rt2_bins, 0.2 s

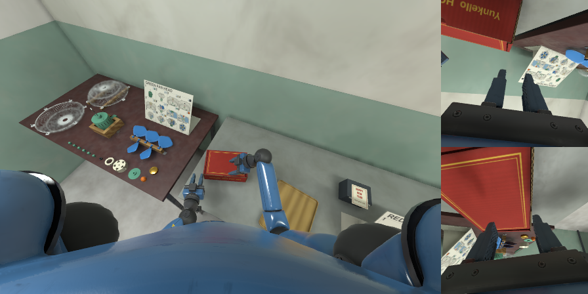R 447 -34 140, 11 57 -82, -99 1 -13, 60. L 378 144 144, 94 0 -34, -2 100 -7, 30. Base. Camera 100 5 889, 54 4 -84, 7 -100 0

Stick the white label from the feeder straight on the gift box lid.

0 128 128 139 128 128 128 91 133 123 136 92 151 144 174 128 128 128
